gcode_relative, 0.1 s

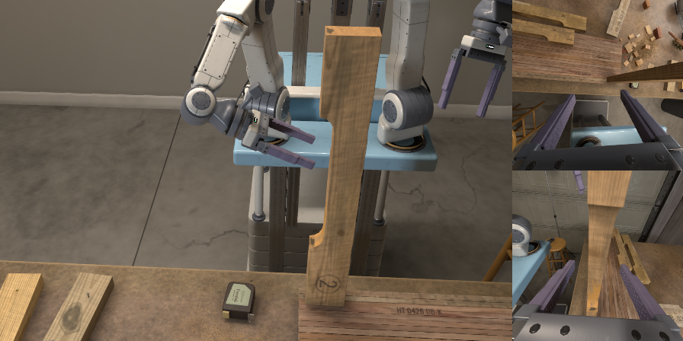R 628 -84 1365, 2 92 -39, 100 -2 0, 80. L 557 230 1439, 32 -21 -92, 16 -95 27, 80. Camera 1599 -134 2039, -80 -5 -60, -6 100 0

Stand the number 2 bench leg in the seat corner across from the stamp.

T1 G91 G1 X0.0 Y16.0 Z-2.2
